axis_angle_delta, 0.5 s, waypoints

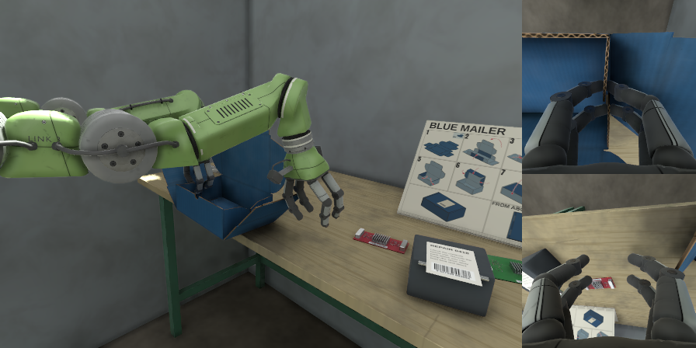R 654 -308 901, 26 -15 -95, 2 99 -15, 54, tips 18 -36 146, 18 35 146, -18 36 146, -18 -35 147. L 610 121 850, 9 0 -100, 0 100 0, 0, tips 19 1 142, 18 -13 144, -18 -7 138, -18 7 138. Base. Camera 169 -699 1165, 62 74 -28, 77 -64 1

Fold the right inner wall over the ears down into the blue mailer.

right position: -0.4 4.5 4.0; rotation: -0.97 0.03 -0.24 6.4; gripper: 5.5; thumb: 0.0 -0.1 0.0; index: 0.0 0.0 0.0; middle: 0.0 0.1 0.1; ring: 0.0 0.0 0.0
left position: -0.2 0.0 -0.8; rotation: 0.47 0.85 0.22 0.7; thumb: 0.0 -1.6 -1.1; index: 0.0 1.4 -0.5; middle: 0.0 1.3 -0.6; ring: 0.0 -1.3 -0.7
base: 0.1 0.0 0.0
